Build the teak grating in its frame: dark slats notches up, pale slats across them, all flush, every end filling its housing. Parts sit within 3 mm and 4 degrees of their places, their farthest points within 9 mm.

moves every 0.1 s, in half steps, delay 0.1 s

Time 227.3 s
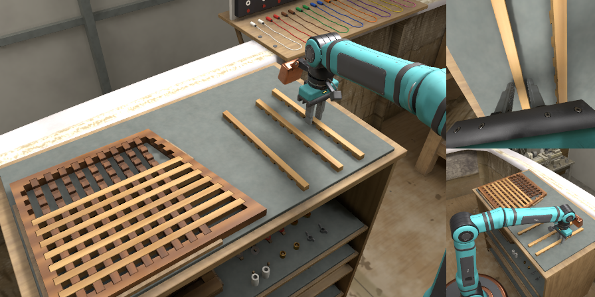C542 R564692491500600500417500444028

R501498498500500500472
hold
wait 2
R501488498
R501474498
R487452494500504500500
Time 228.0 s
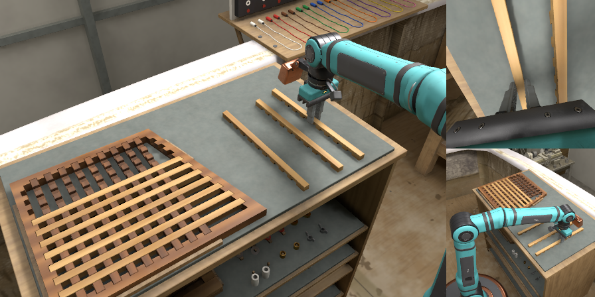C542 R564692491500600500417500444017

R467434485502510501500
R438428471502520501500
R413438458500528500500
R394456451500534500500
R383474446499536502500
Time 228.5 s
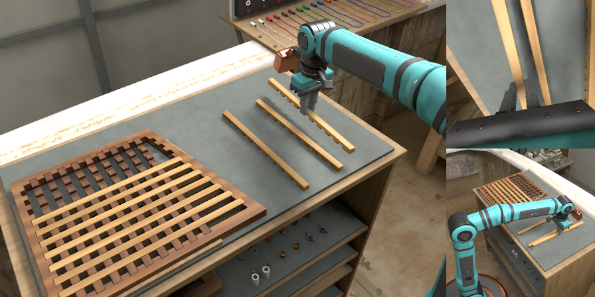C542 R555680487500600501412500453017

R378486445499538502500
R378494444499538502500
R378498443499538502500
R377498443499538502500
R377496443500538502500
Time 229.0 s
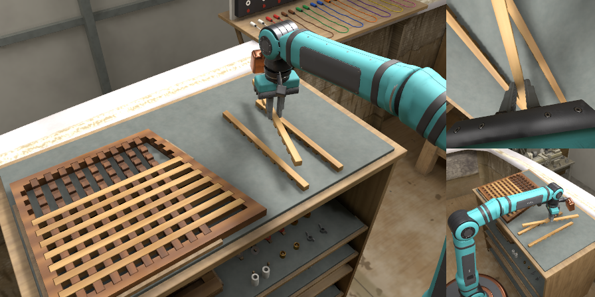C542 R529677476500600500402500479017

R377496442500538500500
R379498444500538500500
R378498445500538500500
R379498444500538502500
R380496445500538502500
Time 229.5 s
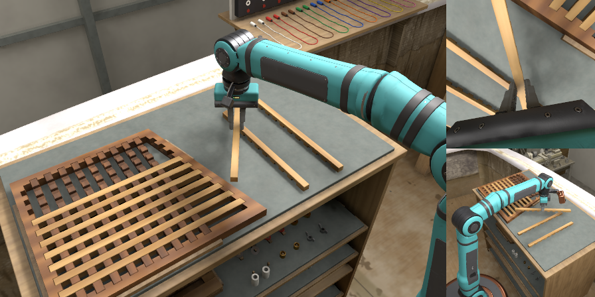C542 R503677464501600501400501507017

R380498443498538502500
R379496444498538502500
R379498444498538500500
R380496445500540500500
R379496445500540500500
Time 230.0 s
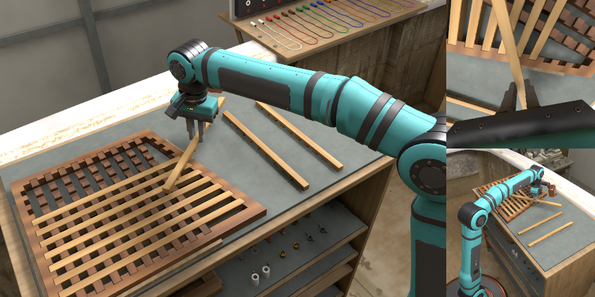C542 R476677452500600500406500535017

R381498444499538503500
R380498443499538503500
R380498444498538504500
R377498443497538502500
R379498444497538502500
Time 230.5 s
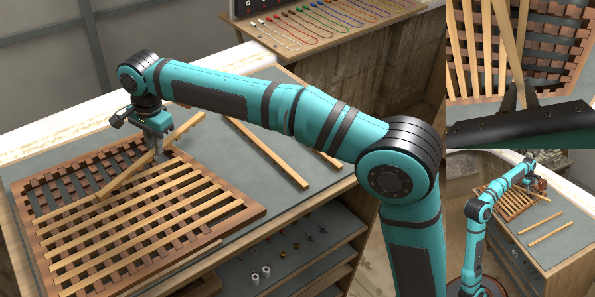C542 R450677441500600500421500561017

R382504446498538501500
R388510447500536503500
R406518454499530501500
R433524468499520502500
R463526480499512502500
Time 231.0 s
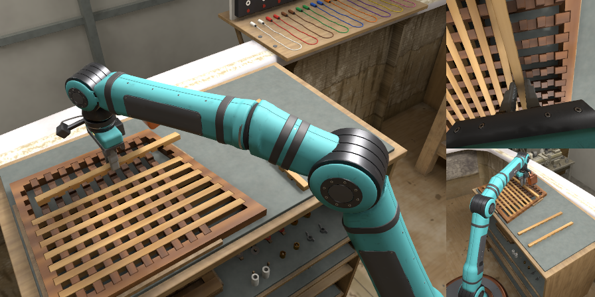C542 R425679430499600499440500580017

R484522491
R496516495
hold
hold
hold
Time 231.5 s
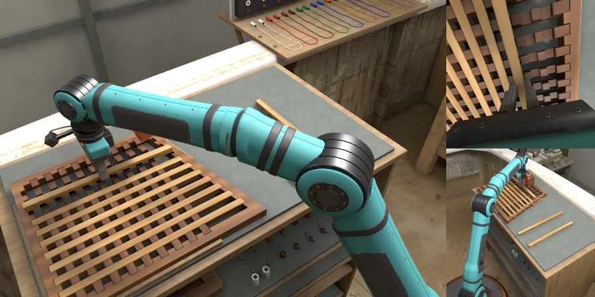C542 R420684427498600499445500583017

hold
R503496499
hold
R504494501
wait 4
R503500499
R504504498
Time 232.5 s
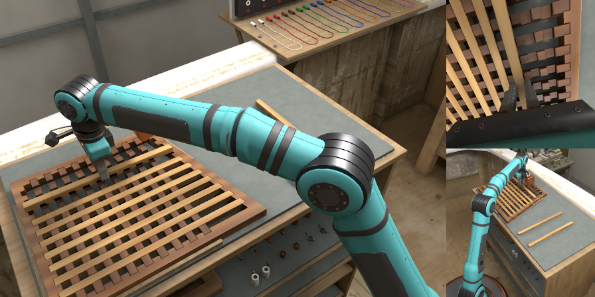C542 R420684427498600499444500583017

R504506498
R504504498
R504502501
R506500502
R506502502501500498500
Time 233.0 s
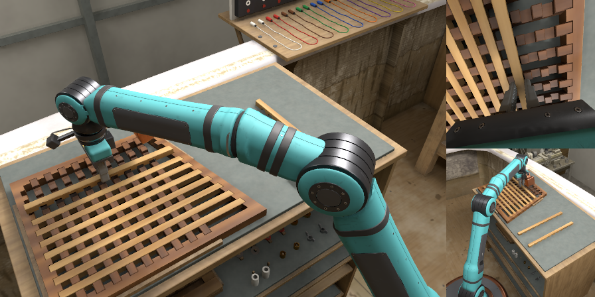C542 R420685427498600499444500583017

R504504501502500497500
R503506499
R503508499
R501512498
R501516498
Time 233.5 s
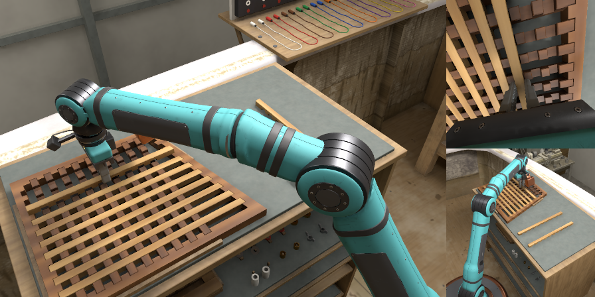C542 R421687428500600500444500583017

R501518498
R501516498
hold
hold
R501506498
R501504498
R501502498
hold
hold
R503496499
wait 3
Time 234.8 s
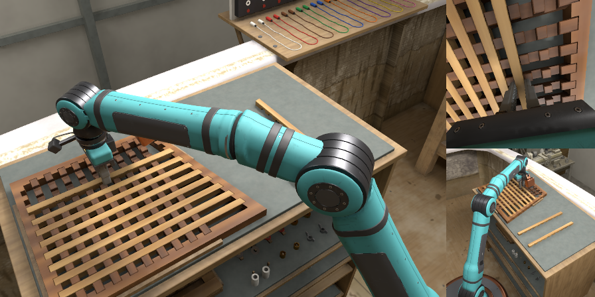C542 R420688428500600500444500583017

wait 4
R503496499500500500511
hold
hold
hold
R502494497
R502484497
R503476495
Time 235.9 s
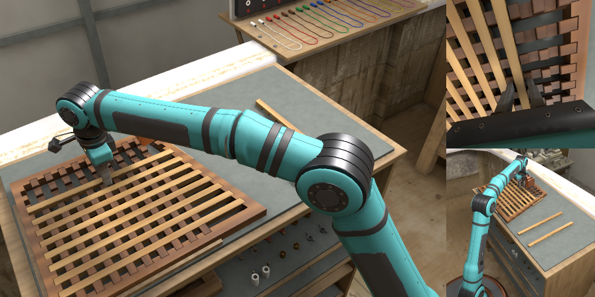C542 R421688428500600500444500583028

R507478490
R513484484
R516494480
R516498480
R513504484
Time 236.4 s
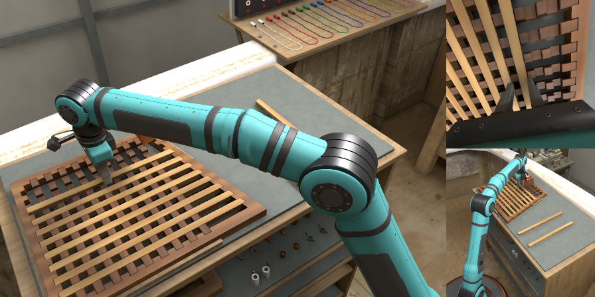C542 R422686426500600500444500583028

R507508493
R504512498
R503514499
R503514499
R503514499
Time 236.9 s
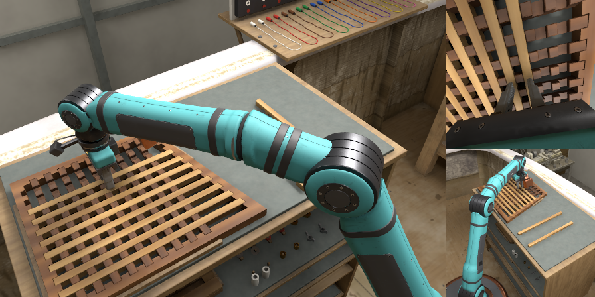C542 R423688424500600500444500583028

R501516498
R501518498
R501520498
R501518498
R501510498
R501504498
R501502498
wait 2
R506486499
R513472502500496500500
